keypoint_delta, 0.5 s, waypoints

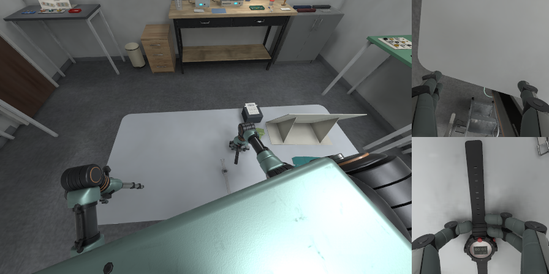R 215 824 428, 0 100 0, -97 0 26, 20, tips 0 -21 130, 12 15 130, -12 18 131. L -362 640 118, 0 100 0, 94 0 34, 126, tips 0 75 145, 12 -74 147, -12 -74 147. Base. Head -20 57. Camera 824, 0 84 54, 100 0 0

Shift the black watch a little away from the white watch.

R500501500485499504516499496t500503498i500497499m500497499 L500500500 B500500500
